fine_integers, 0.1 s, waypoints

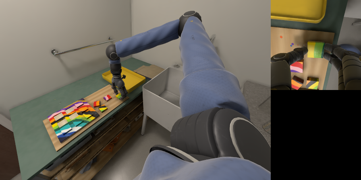R 659 -373 45, 0 0 -100, -99 -13 0, 45, tips 0 -35 176, 15 33 178, -15 33 178. Head -42 40. Camera 119 -64 616, 57 -51 -65, -67 -74 0
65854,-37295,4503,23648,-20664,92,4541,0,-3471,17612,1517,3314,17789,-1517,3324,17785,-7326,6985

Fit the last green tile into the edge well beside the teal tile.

65836,-36766,6342,23639,-20666,82,3101,0,-2510,17380,1517,2537,17606,-1517,2547,17602,-7231,6987
